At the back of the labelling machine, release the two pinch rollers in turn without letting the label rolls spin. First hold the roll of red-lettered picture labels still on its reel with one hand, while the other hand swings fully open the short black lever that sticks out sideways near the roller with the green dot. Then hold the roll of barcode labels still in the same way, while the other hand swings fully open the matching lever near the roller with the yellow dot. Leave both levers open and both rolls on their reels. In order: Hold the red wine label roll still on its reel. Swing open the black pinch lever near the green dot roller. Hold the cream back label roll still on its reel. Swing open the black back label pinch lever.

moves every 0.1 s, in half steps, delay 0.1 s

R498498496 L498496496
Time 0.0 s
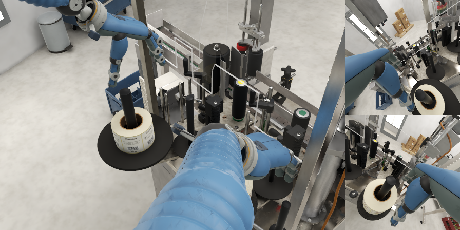C544 R535684372500600500581500559154t526483696i537667699m507668700r478668694e488558259 L459662472500600500419500441154t526517696i537333698m507332700r478331694e355536401

R496498496 L500494489
R491500495 L502494480
R484502491 L505490460
R477504487 L507488438
R467504483 L510484416
R460506481 L513482402
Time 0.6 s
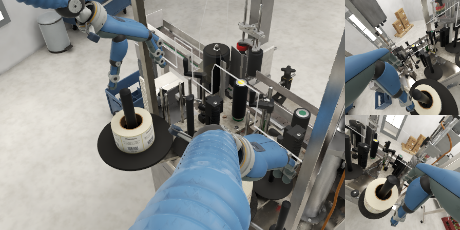C544 R533685372500600500581500559154t526483696i537667699m507668700r478668694e487557259 L460662467500600499419500441154t526517696i537333698m507332700r478331694e355534397

R458506480 L514482398
R460508481 L513484402
R467508485 L510486419
R476506491 L508490439
R483502492 L503492462
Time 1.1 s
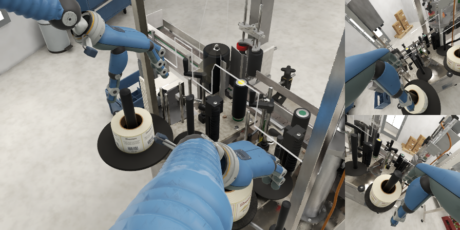C544 R526686368500600500581499559154t526483696i537667699m507668700r478668694e485554258 L462659448501600501419501441154t526517696i537333698m507332700r478331694e358529381

R490500496
hold
L498498496
hold
hold
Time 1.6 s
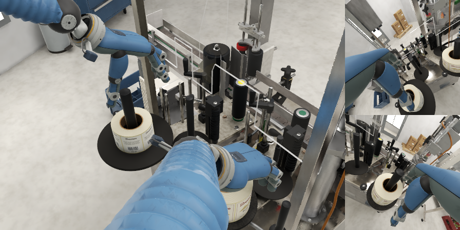C544 R524687368500600500581500559154t526483696i537667699m507668700r478668694e484554259 L463658443500600500419500441154t526517696i537333698m507332700r478331694e358528377

hold
hold
R497496494 L497494497
R497494494 L496492496
hold
hold
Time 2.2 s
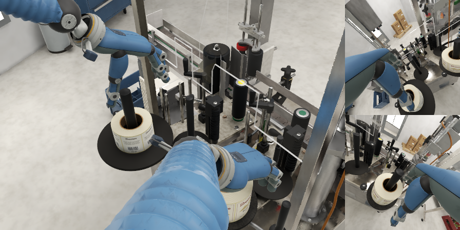C544 R524687367500600500581500559154t526483696i537667699m507668700r478668694e484554258 L463658443500600500419500441154t526517696i537333698m507332700r478331694e358528378

hold
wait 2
Lt517489503i501492497m500497500
Lt568449498i503477489m500483497r499491497
Lt595401473i506456474m500451485r497481493
Lt574366441i509446459m501435470r494454477
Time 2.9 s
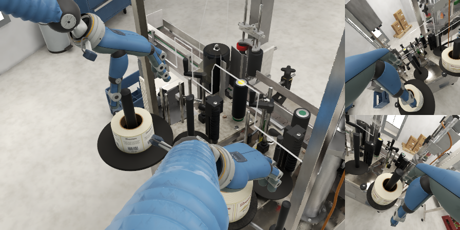C544 R524687367500600500581500559154t526483696i537667699m507668700r478668694e484554258 L462658443500600500419500441152t550504700i538325695m507327699r478330693e358528377

Lt504365425i507460468m501453475r494458476
Lt468410446i504482482m501477483r495463473
L497496497i501494493m500489490r497480481
Li500500499m500491492
Lt494497499i501494492m500494494
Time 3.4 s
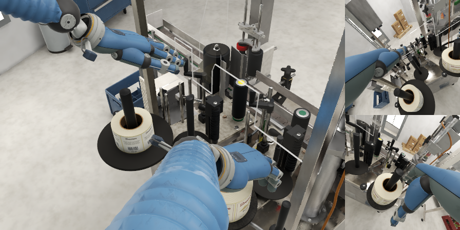C544 R524687367500600500581500559154t526483696i537667699m507668700r478668694e484554258 L463658443500600500419500441042t598338620i546278663m508261669r470273660e358527377

Rt500497499i500504498m500501499
Rt499487494i500511494m500509494r500505497
Rt499477487i500526483m500518488r500513491
Rt503471480i500527479m500522483r500530481
Rt501478481i500523480m500522482r500531477
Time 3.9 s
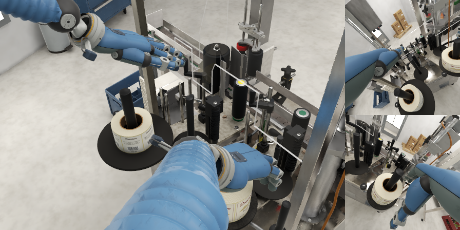C544 R524687367500600500581500559154t526471691i537676695m507676694r478673690e484554258 L462658443500600500419500441043t592335619i546276661m508256663r470269655e358527377

Rt500489489i500511489m500512488r500519484
Ri500507492m500510491r500505492
Rt500499497i500503496r500500497
Rt500499498
hold
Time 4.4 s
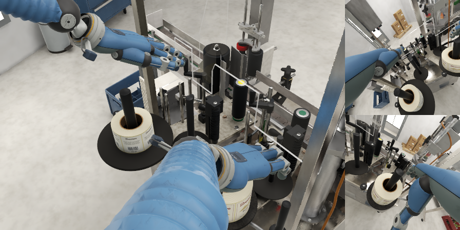C544 R524687367500600500581500559154t526449673i537699673m507700674r478701668e484554258 L462658443500600500419500441043t592335619i546276661m508256663r470269655e358527377

Rt500503502i500498503m500498503r500498502
R493498499507504501500t501507509i500489511m500489511r500489511 L505498483494494495500
R490502502516510501500t500513511i500488512m500488512r500489512 L512500464487488490500
R486504503524516501500i500487512m500487512r500488511 L521502443477482484500
R485508505528518502500t500511507i500487510m500488510r500488510 L528504430473478480500
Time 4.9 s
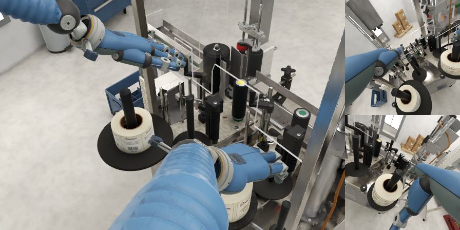C544 R523687368500600504583498556154t526458681i537690683m507690684r478692678e485554257 L464658440503600496421500438043t592335619i546276661m508256663r470269655e358527377

R483508506531520505500t500508505i500488509m500488509r500488509 L537504420467478477500
R483510509533520506500i500493505m500494504r500495504 L546506411465480476500
R483512509533522506500t500503501i500496502m500496502r500495503 L555506404462484473500
R483514509534522508500t500503502 L562506399462488473500
R482512508534522508500i500498501 L571506399461490471500
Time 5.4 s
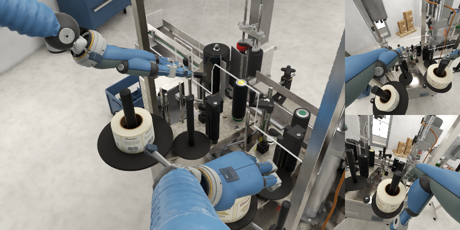C544 R520689371500596527590488542154t526469688i537677693m507678693r478679687e491560252 L474659421521594475431496428043t592335619i546276661m508256663r470269655e356528380

R482512508534522508500t500500498i500496501m500497501 L576506402461492471500
R485512505534522508500t500499500i500500501m500500501 L582512410461490471500
R485512505536524509500t500504501i500499500m501500500 L588518421460488473500
R489512503536524509500t500510504i500497501m500499500 L589524438460484476500
R492512500536526509500t500500499i500501500m500500499 L589528452460480476500
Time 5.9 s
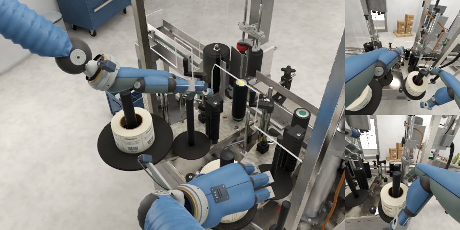C544 R517691374503587549596484522154t526473690i537675694m507677694r478677688e502573247 L491662401540580454435489424043t592335619i547276661m508255663r470269655e358534395

R494512500534524508500t500499500i500501500m499500500 L587534466460478479500
R497512497534526508500t500502501i500499501m500499501 L586540474460476479500
R500514497533526506500t500508503i500495501m500497501 L589546479460476481500
R500520497534528508500t500499500i500502499m500501500 L593552483460476481500
R503524500536526509500e530596518 L600558490461476480500
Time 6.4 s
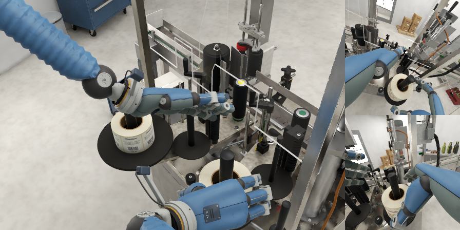C544 R518692375511573567599485500154t527479692i537672695m507675695r478677688e509588247 L511669393556559442445475420043t592335619i547276661m508255663r470269655e369551414

R506532503537526510500 L606564496463476478500
R509538508534520510500 L609566501467476477500
R512542514531514510500 L608566505470478477500
R510542521527506509500 L599560508474480475500
R508540524523500508500t500501501i500497502m500497502r500498501 L589552510477482475500
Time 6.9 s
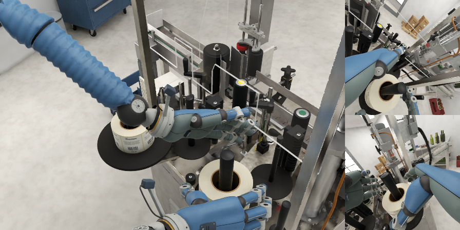C544 R520699377519556580598494482154t526474691i537676693m507677694r478677688e514605251 L535681391571537440453461421043t592335619i547276661m508255663r470269655e383580429

R502536524519496507500i500498501m500499500r500497502 L571542509480484478500
R499528521514494505500i500497501m500498501r500499501 L555532508482486481500
R498518514510496504500t500503501i500497501m500499500r500499501 L534520508488490486500
Rt500508502i500495502m500497501
Rt501500500i500501500m500501500
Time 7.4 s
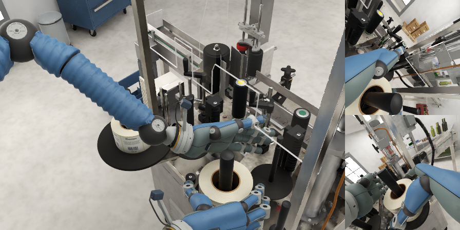C544 R521705383515547587599500484154t526476692i537673695m507675695r478675690e516616251 L549688393579521442454457422043t592335619i547276661m508255663r470269655e390608436

Rt500503501i500499500m500499500r500495503
Rt500500502i500497502m500496503r500494503
Rt500508505i500490505m500489504r500488503
Rt500508504m500489503r500488501
Rt500512503i500494502m500489502r500489501
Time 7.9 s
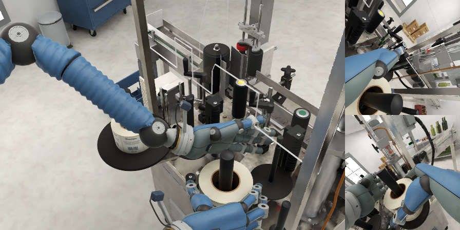C544 R521705382515547587599500483154t526482696i537668698m507667699r478666693e516617251 L549688393580519443455457422043t592335619i547276661m508255663r470269655e390611436

Rt500510501i500502499m500489500
Rt500495498m500494500r500495500
Rt500502501i500502500m500499500r500501500
Rt500508502i500496501m500498500
Rt500518504i500492503m500496501
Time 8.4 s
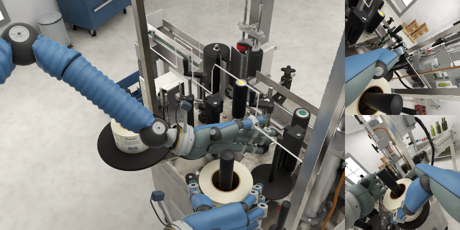C544 R521705382515547587599500483152t527487697i537670697m507660699r478657694e516617251 L549688393580520443455457422043t592335619i547276661m508255663r470269655e391611436

Rt500519503i500490503m500494501
hold
hold
Rm500496500
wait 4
L494496503
hold
hold
hold
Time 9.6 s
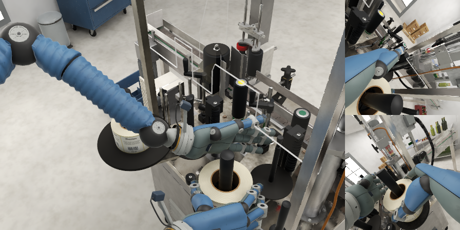C544 R521705382515547587599500483147t526490698i537669698m507658700r478659694e516617251 L549688393580520443455457422043t592335619i547276661m508255663r470269655e390611436

hold
L503500506500496500500
L513504512499494499500
L523506516500494497500
L532506519500494497500
Rt502518503 L534502519501494496500
